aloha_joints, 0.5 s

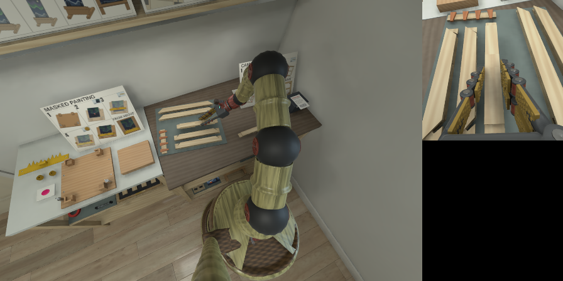R joints 12 42 23 88 64 61 30, 627 95 73, 4 79 -61, 100 -5 0, 29. Torso joints 261. Base. Camera 45 178 913, 45 -11 -88, -22 -98 0
[0.213, 0.725, 0.407, 1.540, 1.109, 1.059, 0.530, 0.22, 0.261, 0.000, 0.000, 0.000]

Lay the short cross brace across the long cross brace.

[0.448, 0.572, 0.518, 1.728, 1.326, 0.965, 0.393, 0.14, 0.261, 0.000, 0.000, 0.000]
